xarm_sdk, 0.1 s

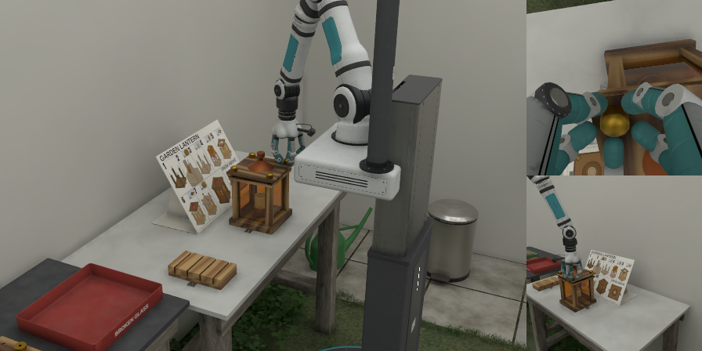R 372 -195 223, 0 0 -100, 88 48 0, 31, tips 0 -23 147, 23 -7 147, 14 19 146, -14 19 147, -23 -7 146. Base. Camera -486 1676 1073, 41 -81 -41, -89 -45 -1
arm.set_servo_cartesian([372.3, -195.0, 223.2, -179.9, -0.2, 118.5])
arm.set_gripper_position(164)
arm.move_thumb(0.0, -23.1, 146.8)
arm.move_index(22.6, -7.5, 147.0)
arm.move_middle(13.8, 18.9, 146.2)
arm.move_ring(-14.2, 18.7, 146.6)
arm.move_little(-22.6, -7.3, 146.3)
base.move(0.0, 0.0, 0.0)

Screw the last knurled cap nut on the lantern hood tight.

arm.set_servo_cartesian([372.2, -195.0, 222.7, -179.9, -0.2, 145.0])
arm.move_thumb(0.0, -22.4, 146.0)
arm.move_index(22.5, -7.3, 146.2)
arm.move_middle(14.2, 19.7, 146.2)
arm.move_ring(-14.3, 18.7, 146.5)
arm.move_little(-23.4, -7.8, 146.4)
